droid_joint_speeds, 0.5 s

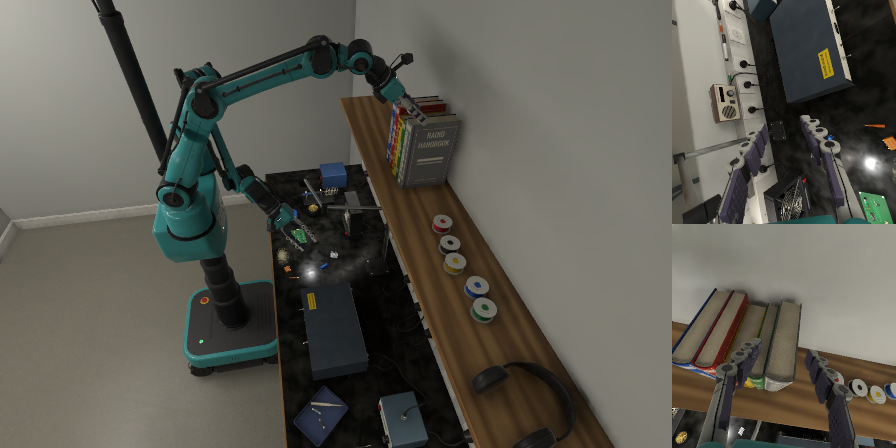R joints 8 29 70 9 43 168, 798 -261 740, 74 0 -68, 0 -100 0, 66. L joints -56 41 159 -22 50 146, 437 -291 275, 60 -37 -71, -77 0 -64, 50. Torso joints 401. Camera 379 -1182 1278, 13 69 -72, 98 -18 0

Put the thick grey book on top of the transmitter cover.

[-0.02, 0.17, 0.01, -0.03, -0.01, 0.04, 0.43, 0.00, 0.00, 0.00, 0.00, 0.00, 0.00, 0.57, 0.000]
